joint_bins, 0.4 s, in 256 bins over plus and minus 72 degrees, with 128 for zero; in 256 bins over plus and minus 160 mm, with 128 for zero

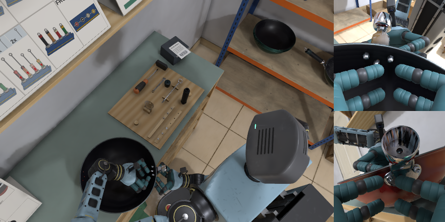R joints -28 -6 -45 86 149 -37 -65, 263 197 63, 58 75 31, 81 -49 -31, 13, tips 19 -15 109, 19 15 108, -19 15 109, -19 -15 109. L joints 85 77 -117 113 -45 70 168, 274 206 64, -46 -67 -58, -87 48 14, 13, tips 19 14 109, 19 -14 109, -19 -13 109, -19 13 109. Torso joints 726. Base. Camera 105 348 1090, 32 -34 -88, -60 -80 9

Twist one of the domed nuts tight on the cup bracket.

128 128 128 128 128 128 128 2 128 134 128 128 123 128 128 123 128 128 133 128 128 128 128 128 128 128 128 29 128 128 128 128 128 128 128 128 128 128 128 128 128 128 128 128
